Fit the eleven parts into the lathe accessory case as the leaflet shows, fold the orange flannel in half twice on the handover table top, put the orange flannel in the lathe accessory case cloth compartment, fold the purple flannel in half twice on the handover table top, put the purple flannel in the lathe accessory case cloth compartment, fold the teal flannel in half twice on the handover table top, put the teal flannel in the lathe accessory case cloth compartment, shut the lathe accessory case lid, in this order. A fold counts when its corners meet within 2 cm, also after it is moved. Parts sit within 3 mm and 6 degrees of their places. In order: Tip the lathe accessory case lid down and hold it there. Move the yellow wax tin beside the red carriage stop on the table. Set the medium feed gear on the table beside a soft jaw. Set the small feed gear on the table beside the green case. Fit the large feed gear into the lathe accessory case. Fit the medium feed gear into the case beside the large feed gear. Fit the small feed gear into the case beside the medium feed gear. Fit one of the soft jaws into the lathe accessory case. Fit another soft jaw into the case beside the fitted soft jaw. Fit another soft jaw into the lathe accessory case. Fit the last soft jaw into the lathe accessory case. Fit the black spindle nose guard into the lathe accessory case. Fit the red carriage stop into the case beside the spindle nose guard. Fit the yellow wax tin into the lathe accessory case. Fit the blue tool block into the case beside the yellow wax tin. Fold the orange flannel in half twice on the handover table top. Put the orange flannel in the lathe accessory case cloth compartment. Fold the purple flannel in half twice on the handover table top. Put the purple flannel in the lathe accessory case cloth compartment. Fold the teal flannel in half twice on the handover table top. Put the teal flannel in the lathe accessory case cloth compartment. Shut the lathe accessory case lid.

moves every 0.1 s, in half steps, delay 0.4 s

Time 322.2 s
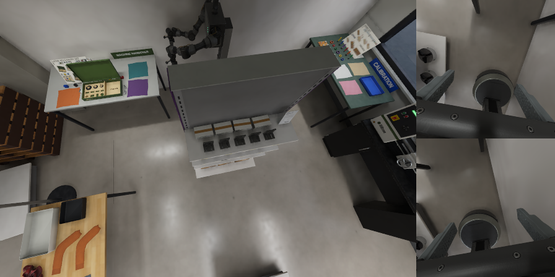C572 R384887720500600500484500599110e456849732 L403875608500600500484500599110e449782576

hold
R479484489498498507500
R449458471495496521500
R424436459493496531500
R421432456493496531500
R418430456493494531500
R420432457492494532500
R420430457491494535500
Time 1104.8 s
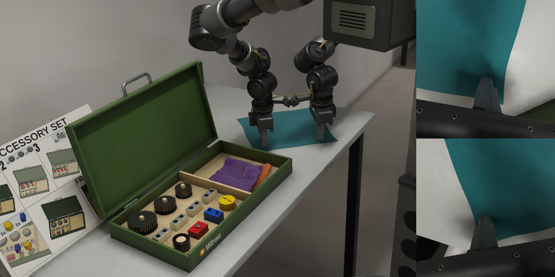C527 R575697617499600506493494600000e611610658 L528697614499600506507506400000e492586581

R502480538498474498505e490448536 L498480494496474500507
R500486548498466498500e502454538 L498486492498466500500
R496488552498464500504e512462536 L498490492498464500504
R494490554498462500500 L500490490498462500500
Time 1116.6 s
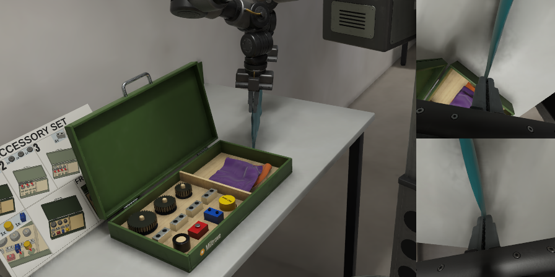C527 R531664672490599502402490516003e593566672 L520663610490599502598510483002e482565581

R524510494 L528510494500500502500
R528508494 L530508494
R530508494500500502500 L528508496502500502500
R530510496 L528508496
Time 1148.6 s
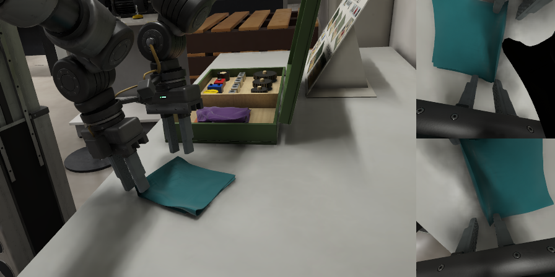C524 R459586390523597496580479444029e447490335 L478581414507598483418516556028e517483463

L527502488512496503500
L524504491510498502500
L517508492507498503500
L511510494
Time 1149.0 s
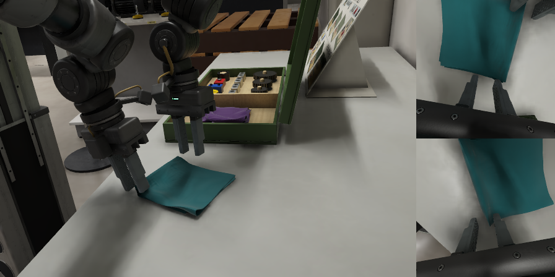C524 R459586390523597496580479445029e447490335 L484581412504600492417508555028e517480459

L506512496503500503500
L503512497
L503508499
hold
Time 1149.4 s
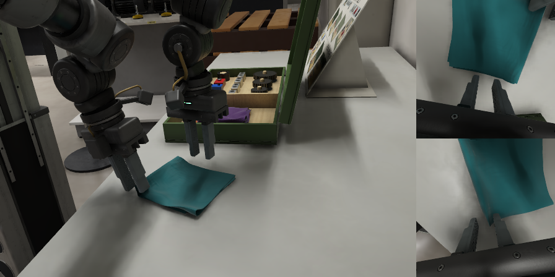C524 R459586390523597496580479444029e447490335 L489582410502600499415502553025e516479454

hold
L500500500
L499502502500500500503
L496504505
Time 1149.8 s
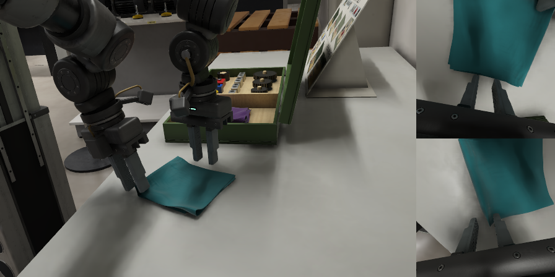C524 R459586390523597496580479444029e447490335 L490584409500600500415500553025e515480453

L492506509501500503500
L489508511
L487510510501500503500
L491510507
L495512502
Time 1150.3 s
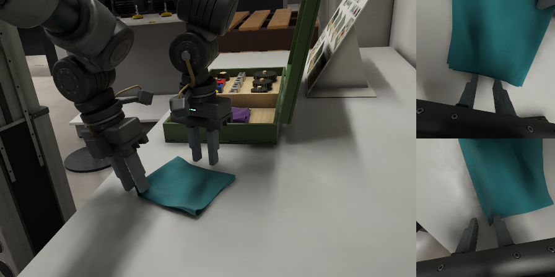C524 R459586390523597496580479444029e447490335 L490584410500600500415500553028e515480454

L498510499
L498508499
L500506500500500500497
L500506500500500500508
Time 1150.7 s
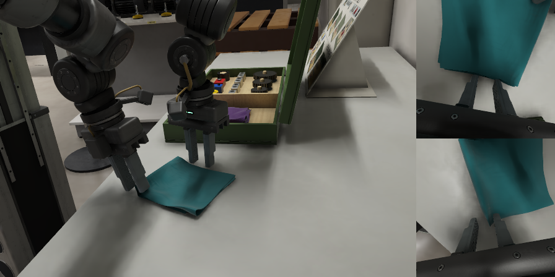C524 R459586390523597496580479444029e447490335 L488586411498600501415498553028e515482455

hold
R497500501 L499506502502500501505
R497500501501500503500
R497500503 L498504504500502500504
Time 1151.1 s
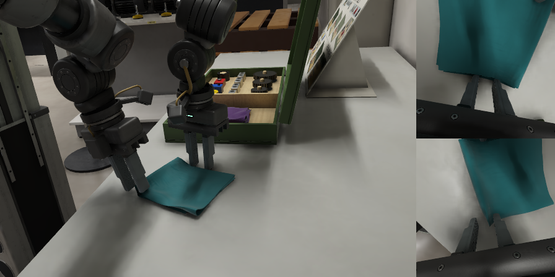C524 R459585390523597496580479445029e447490335 L488588411498600501415498553025e514483454

R497500503503500503500 L496504505
R493502506503500503500 L497504503501502498503
R494502504503500503500 L496504505
R491500505503500503500 L497504503500502500504
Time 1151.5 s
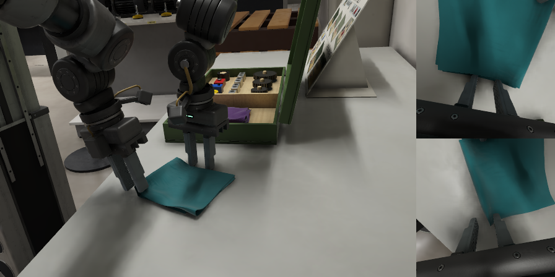C524 R459585390522597496581480444029e447490335 L487588411498600501416498553033e514483454

R492500503503500503500 L496504505
R494500504 L498504506500500500503
R494502504501500503500 L496504505
R494500504503500503500 L496504505501502498500
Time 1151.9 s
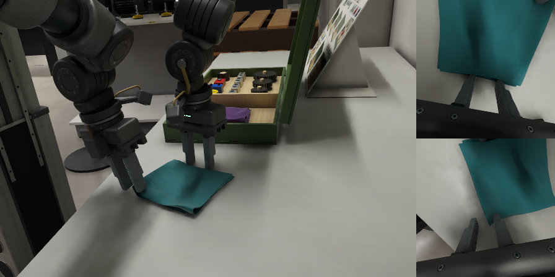C524 R458586391520598498581482444029e446490335 L487588412499600501416498555039e514483454

R497500503
hold
hold
hold
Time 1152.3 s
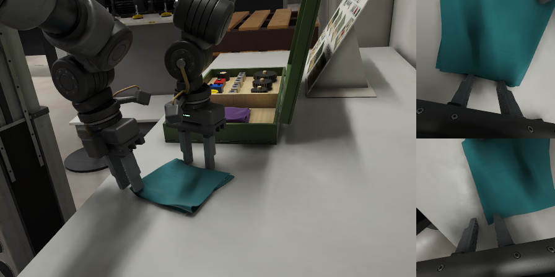C524 R456586392518598500581485444029e446491334 L486588412499600500416499555042e514483455

hold
R502500501
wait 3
R497500501499500502500 L498504504502500501503
R494500504e507496505 L498504504502500501505
R494500504501500503500
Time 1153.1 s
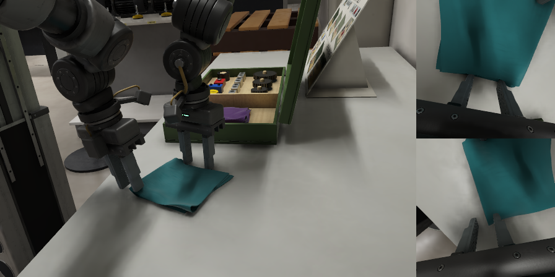C524 R456586392517598500581486444029e446491334 L486588412499600500417499555042e514483455

R496500505 L498504504
R497500503
R499498502502500501500
hold
R500500500
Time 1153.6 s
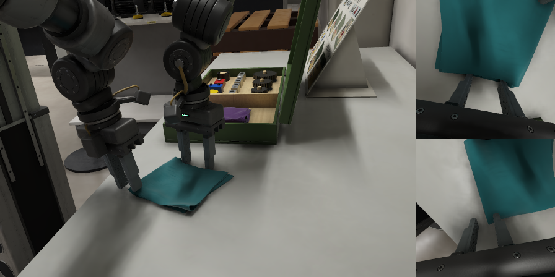C524 R455586393516599500582487444029e447490335 L486588412499600501417498555047e514483455

hold
hold
R500494500 L499500502
R500488500502500501500 L499494502
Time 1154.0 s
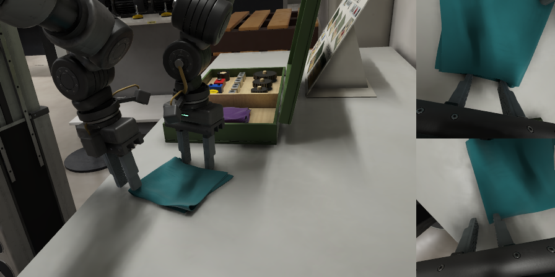C524 R455586393516599501582488444029e446490335 L486588412499600501417498555047e514483455

R502484501 L499484502498500499500
R502484501502500501503 L500474500
R501482503502500501500 L497472503496502498500
R502482501501500503500 L492474503496500498500
R502484501503500503500 L489480504494500499500e509486508
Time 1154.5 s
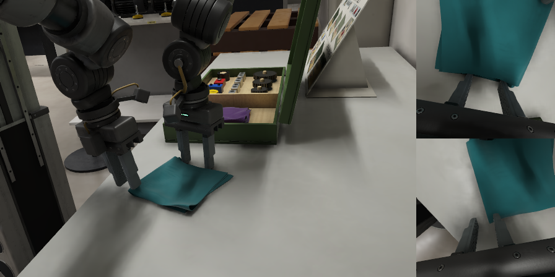C524 R455585393516599502582488444029e447490334 L486587413499600501417498555047e514483455

R501486503504500502504 L488480503494500499500e509488508
R502490501 L483486504493500501500
R504494502502500501504 L476490505495500502500
R507494503504500502500 L473494506495502502500
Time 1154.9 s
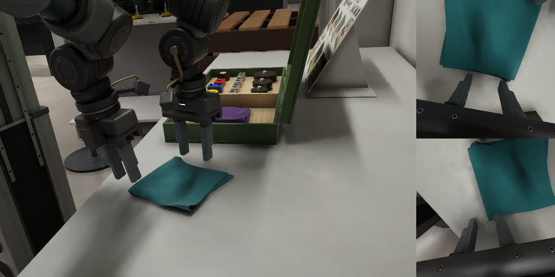C524 R455581393515599503582490443032e448488333 L485582413500600499417500556047e516481457

R507496503504500502503 L472494505493502501500
R507496503 L470496504492502503500
R507496503502498501504 L470494504492500503500
R507496503504500502500 L472494505492502503500
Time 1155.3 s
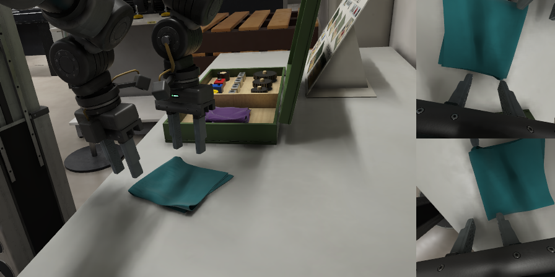C524 R456579394514599505582492443040e448486332 L481579414499600494417502556047e517480459

R506496502 L474496504493502501500
R503498503502500501500 L482498501
hold
hold
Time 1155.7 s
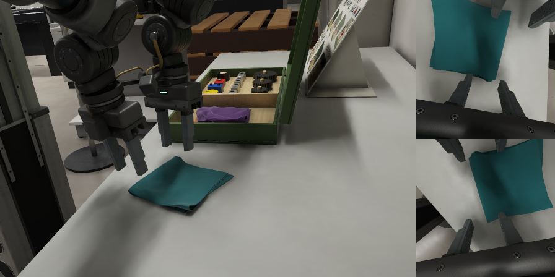C524 R457578394513599507582493444047e448485332 L476578415497599489417504556047e517481462

R500500500
hold
hold
hold
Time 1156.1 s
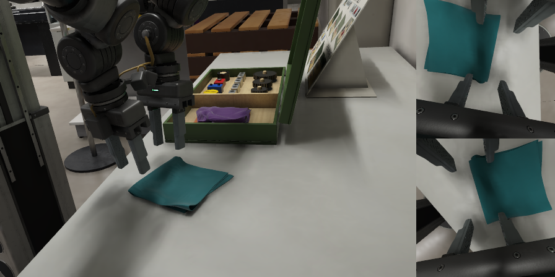C524 R458578395512599508582495443047e448485331 L472577415497599486418505557047e517483463

L502502501
hold
L499500502
hold
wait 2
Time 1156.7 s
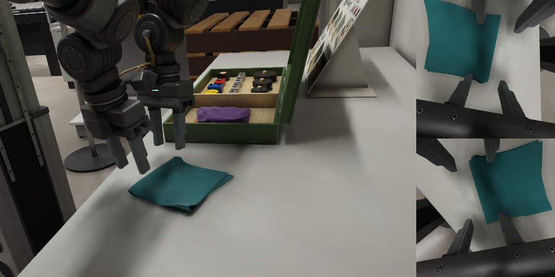C524 R458578395512599508582495443047e448485331 L472577415497599486418505557047e517483463

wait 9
R502506501500496500500 L496514498500494500500
R504510500499490502500 L495526496502490501500
R504512500 L494532498
R502512501 L499528497
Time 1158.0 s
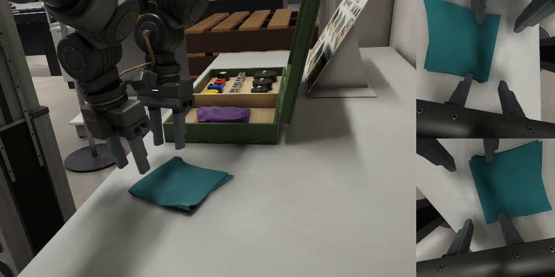C524 R458578395512599508582495443047e448485331 L472578415497599486418505557047e517483463

R500514500 L500526500e493510501
R500512500 L499522502e494508499
R498512499 L500516500
R498514499 L500514500
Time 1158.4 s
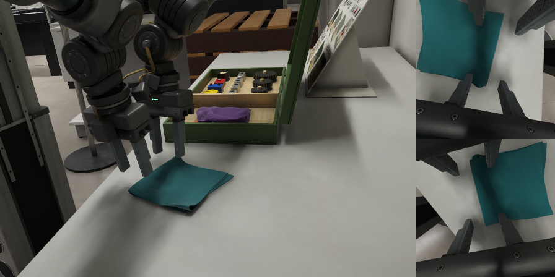C524 R459580395511599509585495447047e448485332 L471582415497599487415505553047e515486463

R500516500 L500510500
R500516500 L500508500
R500516500
R500514500
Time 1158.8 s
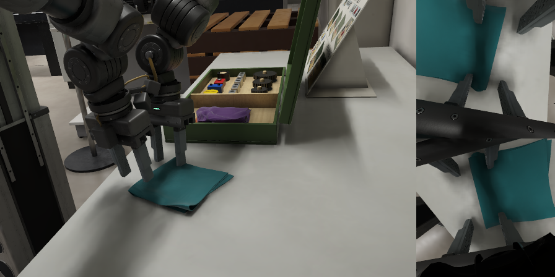C524 R459582395511599508585495447047e447487332 L471587415497599487415505553047e514488463

R500514500e500502504
R500512500
R502508501
R500506500
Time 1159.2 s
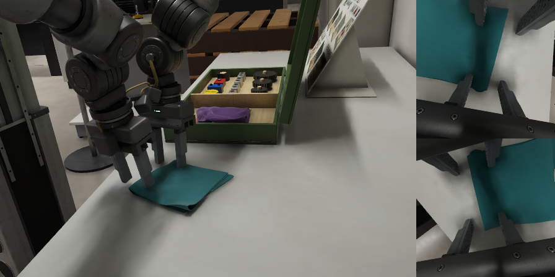C524 R459586395511599508585495447047e446489332 L471588415497599486415505553047e513489463

hold
hold
R503502497500500500495 L503504499500500500494
R504502495500500500490 L503504497500500500489
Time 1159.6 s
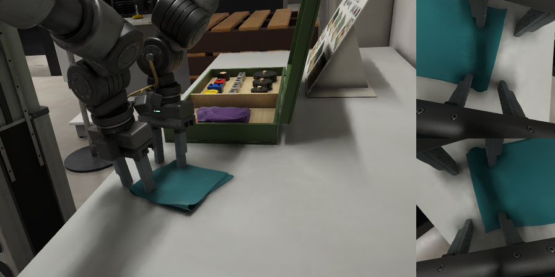C524 R459588395511599509585495447047e446489333 L471588415497599486415505553047e513489463

R506502496 L505504498
R504502495500500500494 L505504498500500500489
R506502496499500497500 L505504498
R504502495499500497495 L505504498498500499495
R506502496 L505504498
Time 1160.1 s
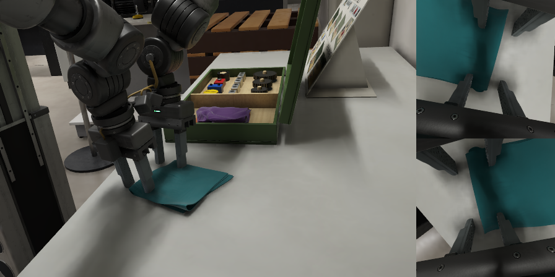C524 R459588395511599508585495447037e446489333 L472588415498599486415506553042e513489463

R506502496500500500494 L505504498498500499493
R506502496498500499500 L506504496499500497500
R506504496499500497494 L508504497499498497494
R506502496497500497500 L508504497499498497500
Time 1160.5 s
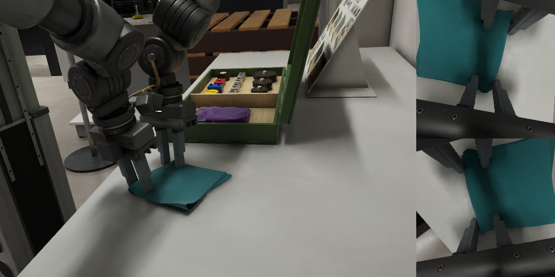C524 R460588394513599508585493447026e446489333 L473587414499599485416507553026e513488463

R507502494497500497494 L508504497497500497495
R509502495497500497500 L508504497498500495500
R507504494498502495494 L507504499498500495494
R507504494498502495494 L505504498498500495494
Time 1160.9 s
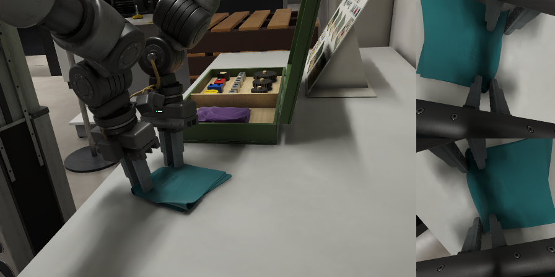C524 R461588394514599507585492447016e446489333 L474587413500599484416509553015e513488464

R503506493497500497500 L505504498
L504504500
R502506494498500499500
hold
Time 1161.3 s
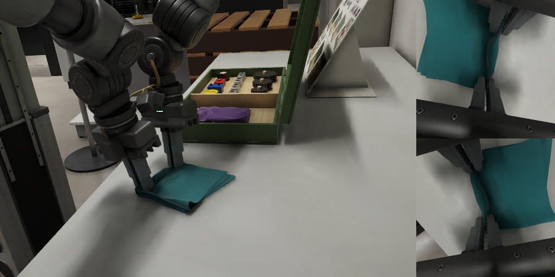C524 R462587393517598506584489447006e446489333 L475587413503598483416512553004e513489464

hold
R500506496499500502490
hold
hold
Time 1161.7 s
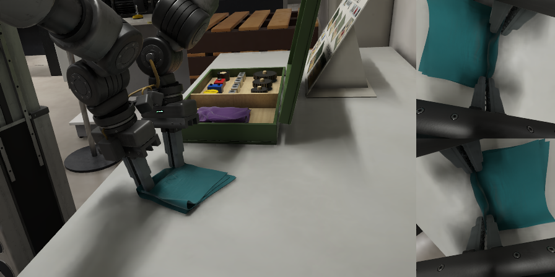C524 R463587393519598504584486448006e446489333 L475587412504598482416514552004e513489464

hold
hold
hold
hold
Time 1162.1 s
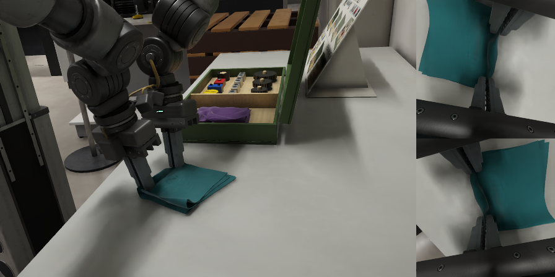C524 R463587393519598504584486448005e446489334 L475587412504598482416514552004e513489464

hold
L506504501502500501510
L508506497503500503500
L508506497504500506500
L505502498506500507500
L505504498
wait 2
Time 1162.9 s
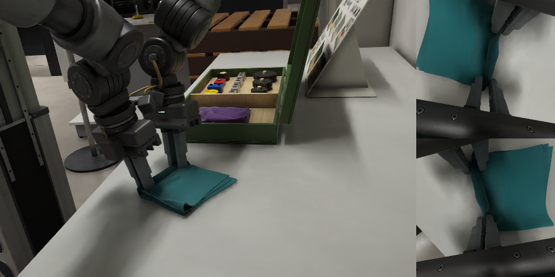C524 R463587393519598504584486448005e446489334 L476587412503598483416512553014e513489464

hold
L502502501
L502500501
hold
L503500499500500500493
L503500499500500500493
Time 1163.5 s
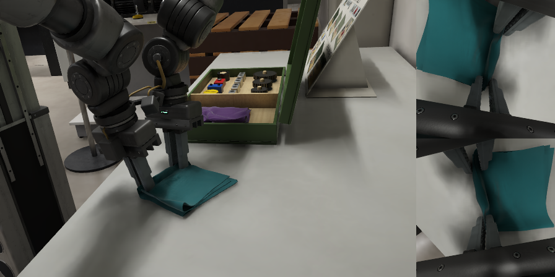C524 R463587393519598504584486448005e446489334 L476587412500599485416509553014e514488463

L503500499500500500493
hold
L500502500
hold
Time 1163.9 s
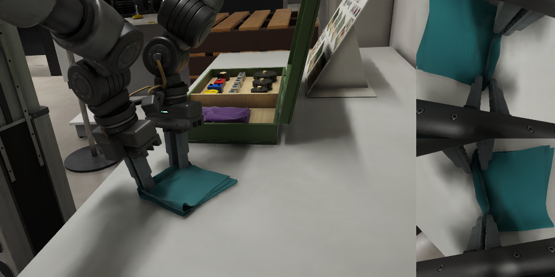C524 R463587393519598504584486448005e446489334 L476587412500599484416509553014e514488463

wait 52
L502502501500500500507
hold
hold
L501500498
L501500498500500500508
L501498498
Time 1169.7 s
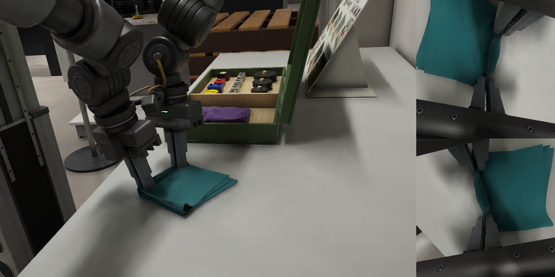C524 R463587393519598504584486448005e446489334 L476587412500599484416509553005e514488463

L501492498502500501500
L503484499
L501476498501500503500e510480491
R497506497500500500500 L503474499
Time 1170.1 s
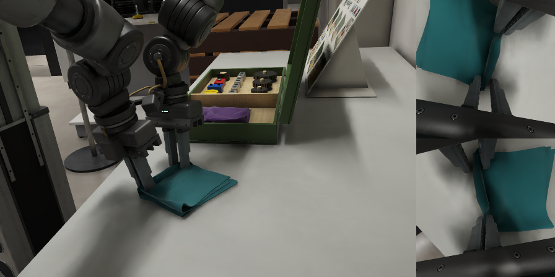C524 R463587393519598504584486448005e446489334 L476587412500599484416509553020e514488464

L503474497503500503503
L507474494
L515480489504504502500
L526488481504510502500
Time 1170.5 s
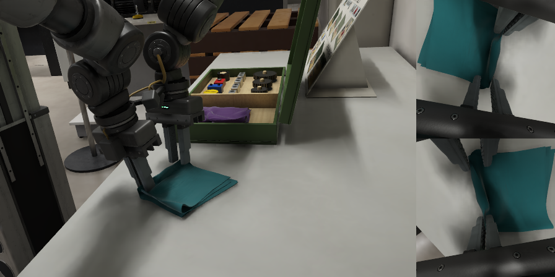C524 R463587393519598504584486448005e446489334 L477584412500599485416508553020e515486463

L537496475506514501500
L541500470506516501500
L545500467507516499500
L544500469507516499500
